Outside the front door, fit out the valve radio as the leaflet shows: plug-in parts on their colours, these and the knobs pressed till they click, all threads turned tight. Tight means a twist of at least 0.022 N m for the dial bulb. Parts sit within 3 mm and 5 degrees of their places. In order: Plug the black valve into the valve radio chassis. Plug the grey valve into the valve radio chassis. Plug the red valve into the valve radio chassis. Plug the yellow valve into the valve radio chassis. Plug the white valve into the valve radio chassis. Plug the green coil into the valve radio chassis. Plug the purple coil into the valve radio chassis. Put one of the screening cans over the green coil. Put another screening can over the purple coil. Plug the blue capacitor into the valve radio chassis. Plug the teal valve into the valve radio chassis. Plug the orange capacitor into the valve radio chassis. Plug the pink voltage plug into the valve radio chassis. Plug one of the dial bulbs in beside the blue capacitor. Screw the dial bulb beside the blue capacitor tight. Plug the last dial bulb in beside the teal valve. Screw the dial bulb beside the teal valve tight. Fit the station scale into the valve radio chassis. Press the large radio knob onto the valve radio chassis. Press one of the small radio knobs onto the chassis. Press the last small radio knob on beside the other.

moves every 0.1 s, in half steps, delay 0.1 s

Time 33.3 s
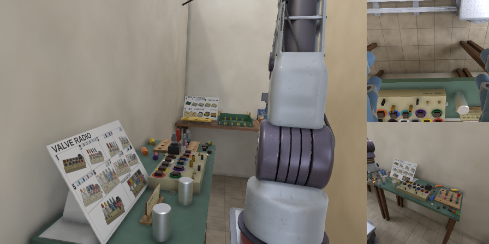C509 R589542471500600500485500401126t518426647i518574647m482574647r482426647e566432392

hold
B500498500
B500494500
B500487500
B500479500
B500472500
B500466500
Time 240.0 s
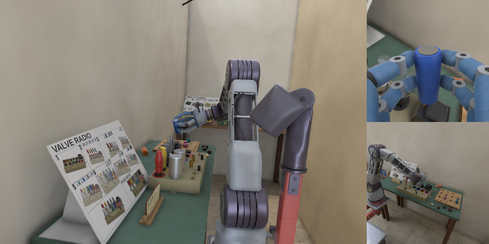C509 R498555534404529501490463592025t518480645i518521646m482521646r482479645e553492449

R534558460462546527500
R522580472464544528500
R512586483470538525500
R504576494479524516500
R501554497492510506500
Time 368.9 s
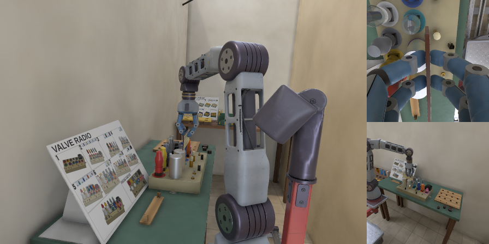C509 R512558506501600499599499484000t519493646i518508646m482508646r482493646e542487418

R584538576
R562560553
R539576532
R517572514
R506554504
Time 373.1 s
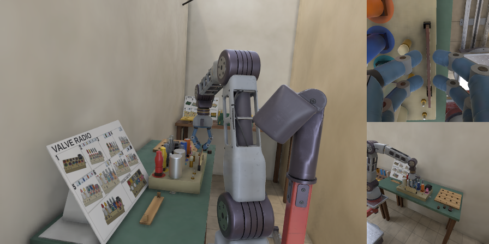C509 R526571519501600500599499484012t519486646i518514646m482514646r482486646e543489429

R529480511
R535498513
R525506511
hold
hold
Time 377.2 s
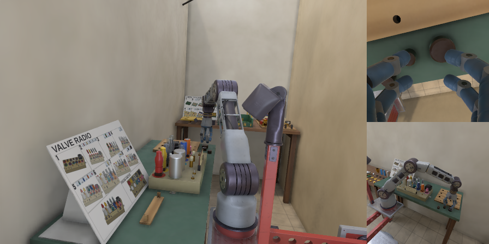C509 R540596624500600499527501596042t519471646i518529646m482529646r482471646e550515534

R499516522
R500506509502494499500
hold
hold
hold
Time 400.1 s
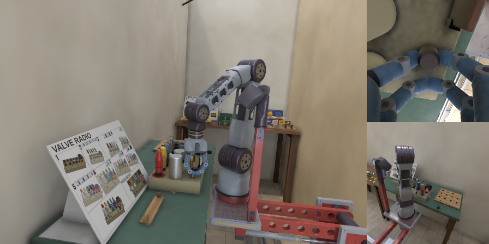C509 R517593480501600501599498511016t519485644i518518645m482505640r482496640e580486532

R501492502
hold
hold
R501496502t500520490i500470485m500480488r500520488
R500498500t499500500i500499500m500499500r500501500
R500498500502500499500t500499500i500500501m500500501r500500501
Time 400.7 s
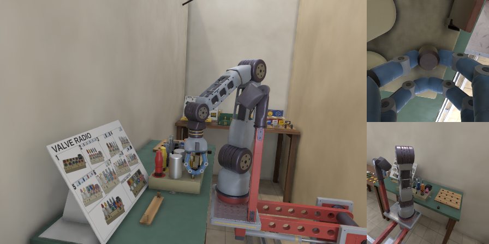C509 R517593480502600500599498511018t519484645i518518645m482506641r482495641e581486533

Ri500501500m500500499r500500499
Rt500500499m500500499r500500499
Ri500500499m500500499r500500499
Rt500497500i500502500m500502500r500498500
R500496500i500503499r500498500
R500478500
R500452500500502500500i500502500m500507502r500493502
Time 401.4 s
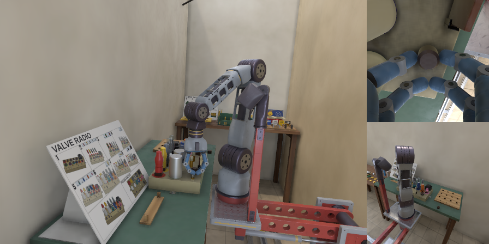C509 R517592480502600501599498511026t519479645i518522645m482509641r482492641e581486533

R498420501500512500500t500495501i500504501m500513504r500486504
R496394502500522500500m500514504r500485504
R494376505500534500500t500496501m500511503r500488503
R485372511502542499500t500498501r500493502
R474378521502546499500m500503501
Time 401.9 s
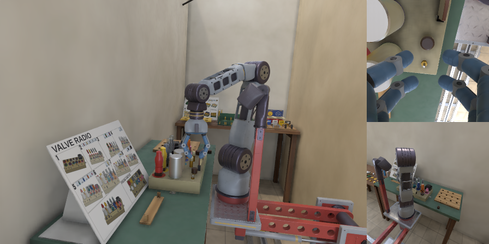C509 R516567481502600500600498493035t519475646i518526646m482524646r482477645e588488538

R462390533502546499500m500502501r500498501
R449422546500544500500
R437458558502542499500
R430494577502548499500
R428518593503554501500
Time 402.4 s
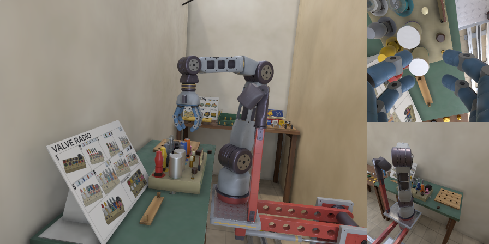C509 R504547492502600500589498455036t519474647i518526646m482526647r482474647e588487531

R441532611503558501500
R459536620503560501500
R480534628503562501500
R494534630503564501500
R509534633503564501500
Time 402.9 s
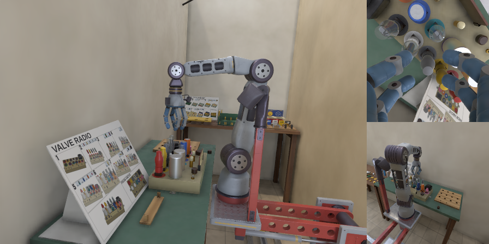C509 R493554521502600499555498416036t519474647i518526646m482526647r482474647e586486521

R519532632504566500500
R525532630504566500500
R527532629504564500500
R529532630503564501500
R534532630502564499500
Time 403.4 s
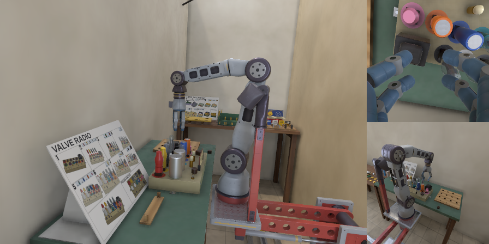C509 R498562554501600499501499400036t519474647i518526646m482526647r482474647e581486515

R543532626504564498500
R554534621504562498500
R569534611504560500500
R580534602503558501500
R597532585502558499500
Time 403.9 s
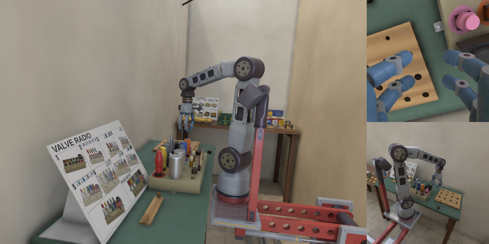C509 R511570584500600499448499414036t519474647i518526646m482526647r482474647e572485517

R608536571504556498500
R612546556504552498500
R606562548502548499500
R583584536501544497500
R560596525501540497500
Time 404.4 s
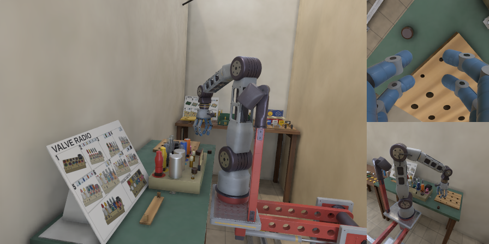C509 R537582601499600500416499446036t519474647i518526646m482526647r482474647e568485520

R535588513501530497500
R516566506502520499500
R503536501502510499500
R500514500
hold
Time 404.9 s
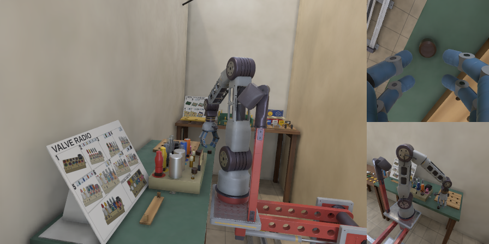C509 R543598603500600500407500464036t519474647i518526646m482526647r482474647e566485527

hold
R500516500
R500530500
R499536498
R499530498t500502500i500499501m500498500r500502500
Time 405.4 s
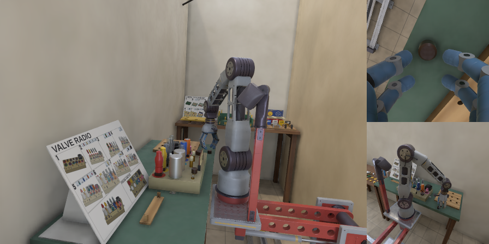C509 R543602603500600500407500464036t519474647i518526646m482526647r482474647e565485530

R500520500t500505500i500496501m500494500r500505500
R500510500t500509500i500492500m500491500r500509500
Rt500510500i500490500m500489500r500511500
Rt500508500i500489500m500494500r500511500
Rt500500499i500500499m500494500r500505500
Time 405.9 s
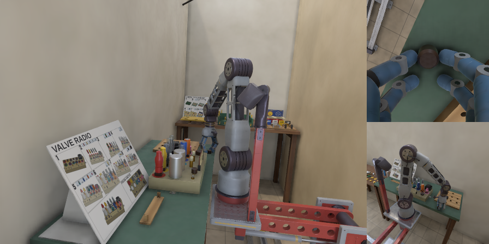C509 R543606603500600500407500464022t519482647i518520647m482517647r482483647e565485532

Rt500508496i500488495m500490496r500509496
Rt500524488i500467482m500469483r500528483
Rt500536479i500452467m500457467r500542467
Rt500540474i500447459m500459464r500541464
Rr500540466
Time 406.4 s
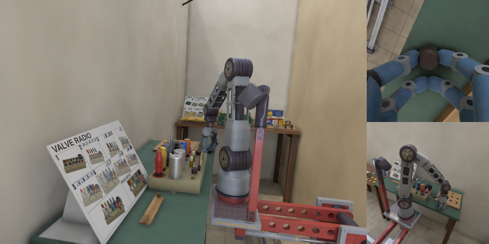C509 R543606603500600500407500464017t519485646i518518646m482505642r482495642e565485532

Ri500447459m500460466
Rr500539467
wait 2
R500478500
R500452500500498500500
R497418497500486500500
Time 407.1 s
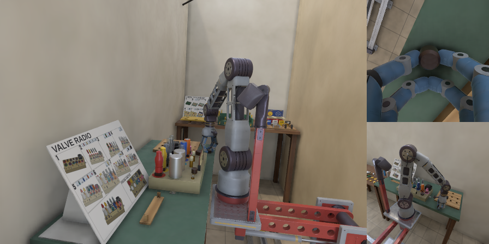C509 R543603603500600500407500464016t519486645i518518646m482505642r482496641e566485529

R489398496499472498500
R473384490500462500500
R455386483500456500500
R429402471500452500500
R408424463497450499500
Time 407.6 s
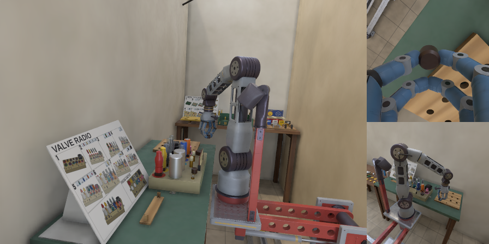C509 R536576600500600501421501439016t519486645i518518646m482505642r482496641e570485516

R392450453497446499500
R386472445498444501500
R390484430498442501500
R401486416498440501500
R416484400498438501500
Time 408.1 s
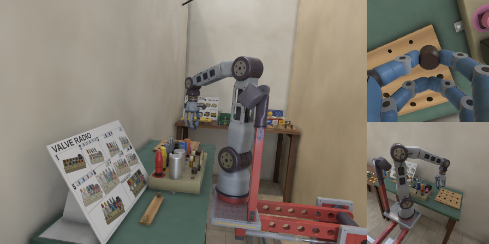C509 R510566586501600501459501409016t519486645i518518646m482505642r482496641e572485517

R429484390498436501500
R445486380498436501500
R456488377498436501500
R465486373496434502500
R471486370496434502500
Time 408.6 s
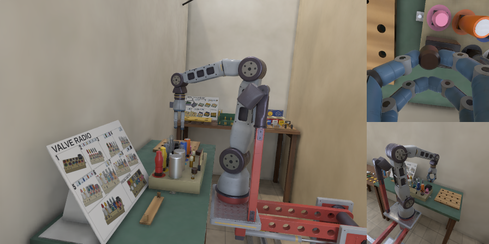C509 R495562557501600502513501401016t519486645i518518646m482505642r482496641e580486517

R473486369498434501500
R474488369498434501500
R477488370497434499500
R482486370496434500500
R490488368497436499500
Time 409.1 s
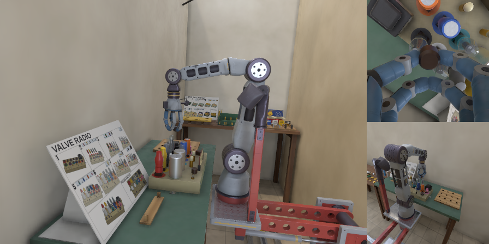C509 R489558524501600502566501425016t519486645i518518646m482505642r482496641e582486523

R502486367497436499500
R519486370497438499500
R535486376496438500500
R556486384497440499500
R574488393497444499500
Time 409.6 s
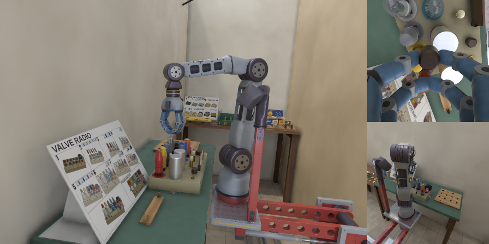C509 R494554491500600501596500471016t519486645i518518646m482505642r482496641e580486528

R582504407497448499500
R580528421497452499500
R567562436497454499500
R552590451497456499500
R534606469499460498500
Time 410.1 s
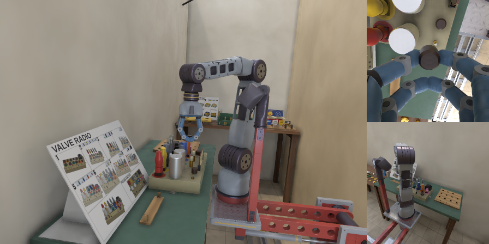C509 R512560471500600501599500514016t519486645i518518646m482505642r482496641e580486534

R521606484499466498500
R508584494497478499500
R504558498497488499500
R500528500
R501512502500498500500
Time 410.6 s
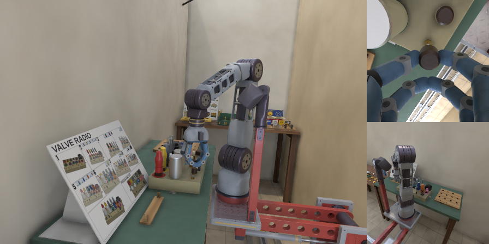C509 R516581468501600500593499535016t519486645i518518646m482505642r482496641e576485531

Rt499537475i501447458
R500500500
R500500500
R499512498
R499524498499500498500
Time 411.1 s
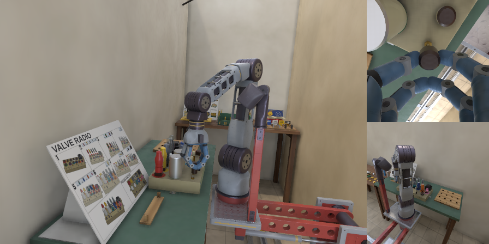C509 R516582468500600500593500536016t518486645i518518646m482505642r482496641e576485531

R499532498
R497530499499500498500
R498524501
R500516500
R502510499
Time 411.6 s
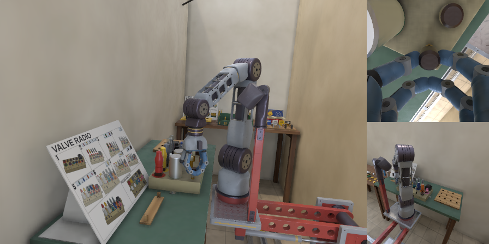C509 R516589467502600500593498536016t518486645i518518646m482505642r482496641e574485528

R500508500
R500510500
R500512500
hold
hold
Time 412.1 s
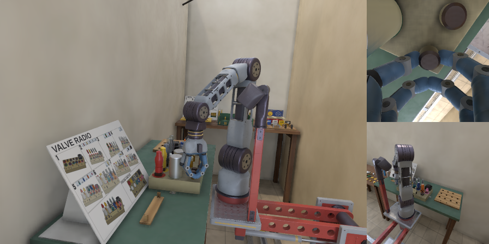C509 R516591467502600500593498536016t518486645i518518646m482505642r482496641e573485527

hold
R500506500
R500512500
R500516500
R500516500
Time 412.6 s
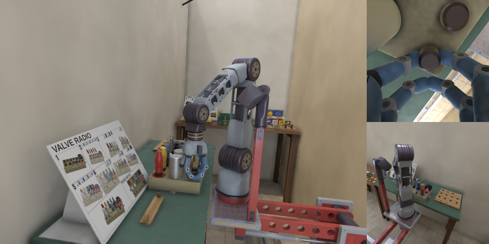C509 R516593467502600500593499536016t518486645i518519646m482505642r482496641e572485527

R500520500t501536477
R500524500
Rt501537475i500447459
R500522500
hold
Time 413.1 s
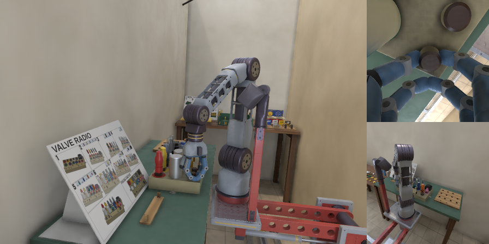C509 R516594467501600501593499536016t519487644i518519645m482505642r482496641e572485526

hold
R503512501
R503504501
R500498500
R500492500
R500492500
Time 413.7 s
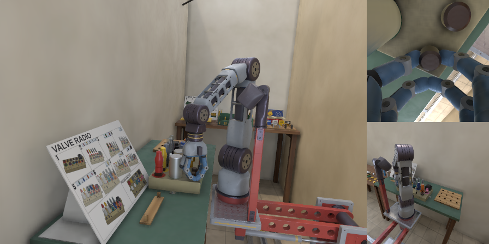C509 R516593467502600500593498536016t519487645i518519646m482505642r482496641e572485527

hold
hold
R500496500t500521490i500468485m500477486r500523487
R499498498t500499500i500499500m500499500r500501500
Ri500500501m500500501r500501500
R499500498i500500499m500500499r500500499
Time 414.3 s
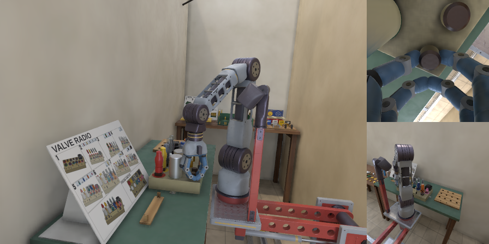C509 R516593467502600500593498536020t519485645i518521647m482506643r482494643e572485527

Rt500500499i500499499m500500499r500500499
Rt500499500i500499499r500500499
Rt500495500i500503499m500504500r500496500
R502496499t500492501i500505500m500512502r500488502
R502480499i500505500m500514503r500486503
R500456500t500498501i500502500m500510503r500490503
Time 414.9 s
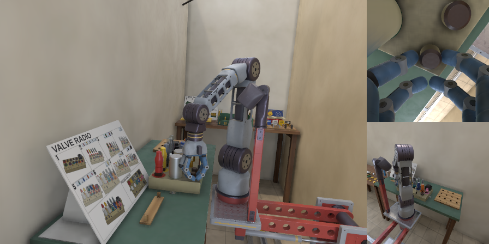C509 R516592467502600500593498536031t519478646i518525646m482513644r482487643e573485527

R498424501t500497501i500503500m500509502r500491502
R498400501t500494500i500506500m500510501r500490501
R500386500t500490500i500509500m500512500r500488501
R500390500t499490500i500509500m500511500r500489501
R500410500i500505500
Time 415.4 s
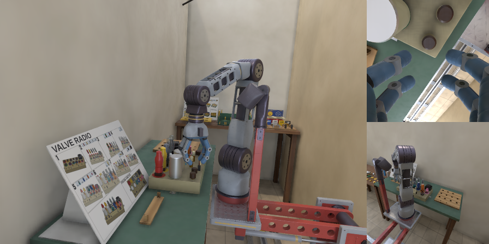C509 R516569467501600499593499536047t519469646i518533646m482530646r482471646e579486534

R500438500i500501500r500496500
R500468500t500499500
R499488498
hold
hold
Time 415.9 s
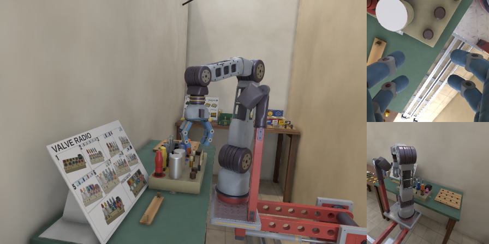C509 R516558467502600500593499536055t518465646i518536646m482534646r482465646e580486535

hold
hold
hold
hold
hold
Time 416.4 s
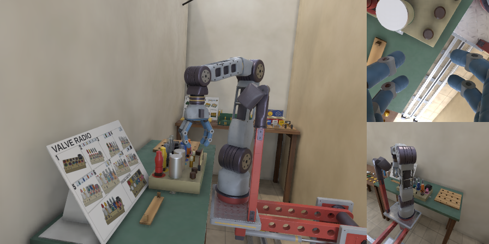C509 R516558467502600500593498536055t518465646i518536646m482534646r482465646e580486535

hold
hold
hold
